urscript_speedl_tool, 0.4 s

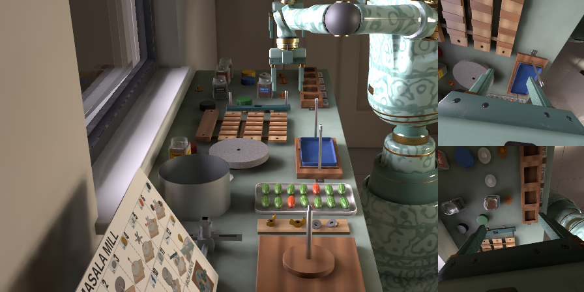R 241 524 2242, 0 100 -1, 100 0 3, 110. L 194 587 1793, -1 98 -20, 99 -1 -10, 71. Base. Camera 774, -2 40 92, 100 4 0

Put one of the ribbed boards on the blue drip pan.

speedl(in_tool([0.000, 0.000, 0.000, 0.00, 0.00, 0.00]), a=5) # right
rq_move(0) # right
speedl(in_tool([0.152, -0.063, 0.109, 0.01, 0.13, -0.01]), a=5) # left
rq_move(91) # left
set_base([0.000, 0.000, 0.000])
